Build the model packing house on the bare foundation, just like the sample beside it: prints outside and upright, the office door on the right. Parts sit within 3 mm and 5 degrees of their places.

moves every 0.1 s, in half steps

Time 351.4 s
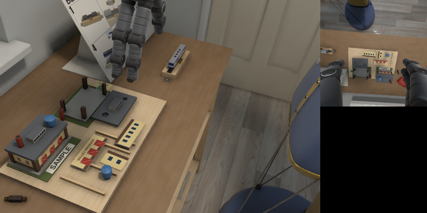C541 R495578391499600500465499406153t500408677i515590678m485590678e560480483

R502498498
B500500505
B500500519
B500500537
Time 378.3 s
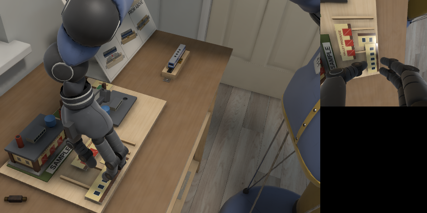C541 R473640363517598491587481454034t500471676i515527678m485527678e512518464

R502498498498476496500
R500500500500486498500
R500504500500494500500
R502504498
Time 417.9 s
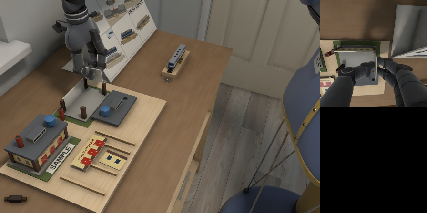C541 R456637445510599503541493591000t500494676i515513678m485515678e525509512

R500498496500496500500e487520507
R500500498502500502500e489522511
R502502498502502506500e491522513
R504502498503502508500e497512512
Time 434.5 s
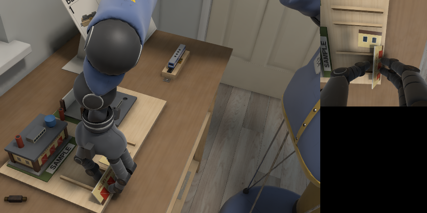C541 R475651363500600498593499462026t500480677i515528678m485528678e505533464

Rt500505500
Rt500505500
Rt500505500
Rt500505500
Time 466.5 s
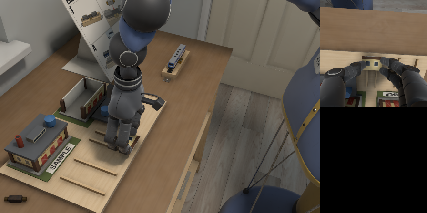C541 R486646389498600499463499407037t500468677i515527678m485527678e509526491

R500514498
R500514498
R500508498
R500504498
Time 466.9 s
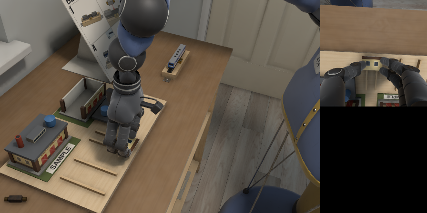C541 R486649389498600499462499408037t500468677i515527678m485527678e508528491

R502504498
hold
hold
hold
R502496498
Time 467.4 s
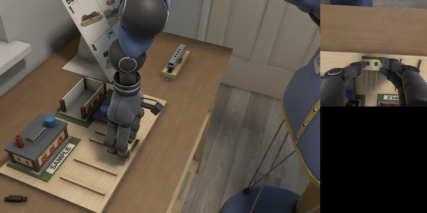C541 R486649389498600499462499408037t500468677i515527678m485528678e508528491

Rt500506499i500496499m500497499
R502496498t500502499i500501499m500501499
R500496498t500499500i500504500m500504500
R500492498t500498500i500505500m500504500
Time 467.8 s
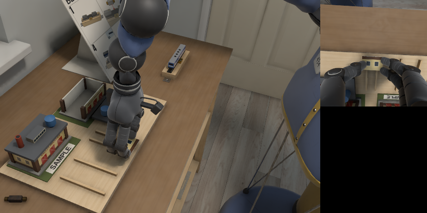C541 R486649389498600499462499408038t500469676i515529678m485529678e508528491

R502488498m500504500
R502484498i500502500m500502500
R502480498
Re504490496
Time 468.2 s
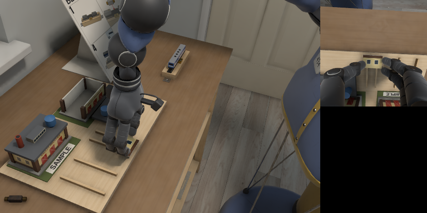C541 R486646389498600499462499408043t500467677i515532678m485532678e509527491

hold
hold
hold
hold
R502496498
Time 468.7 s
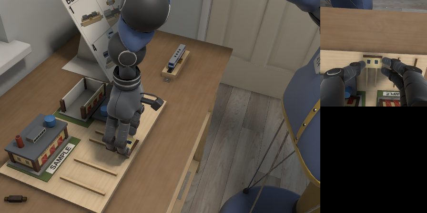C541 R486646389498600499462499408043t500467677i515532678m485532678e509526491

hold
hold
hold
R502486500500496500500t500501500
R502476500500488500500t500507498i500495499m500495499
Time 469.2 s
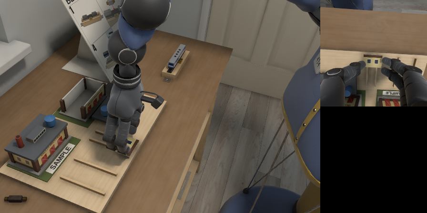C541 R486644389498600499464499407042t500467677i515532678m485532678e510525491

R500478500496468500500t500503500i500497500m500497500
R500488500494446500500t500506498i500496499m500496499
R498494502490430499500t500513497i500490498m500490498e508494529
R498494502488424499500t500502500i500498500m500498500
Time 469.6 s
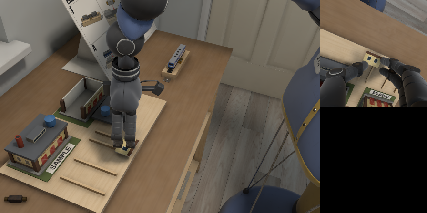C541 R485642390500600494504494400025t500478674i515525677m485525677e512523495

R498492502488420497500t500506499i500494499m500494499
R498492502488418495500t500492503i500504502m500504502e509494517
R496492500490418493500e508488505
R498492500490420493500e505488492
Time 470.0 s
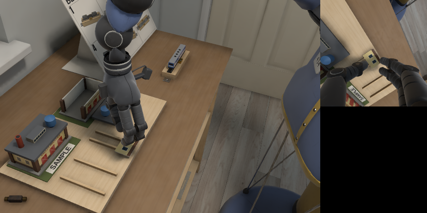C541 R485640390509599489559486421032t500472677i515526678m485527678e514520498

R498494500492426493500e503488484
R498494502494436494500i500501500m500501500
R498494500496450494500
R498496498498464494500
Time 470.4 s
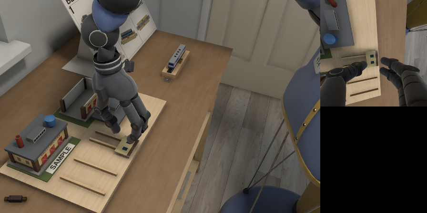C541 R484640391518598491586480454034t500471677i515528678m485528678e515517494

R500498498498476496500
R500500498500484498500
R502502500500492500500
R502504498
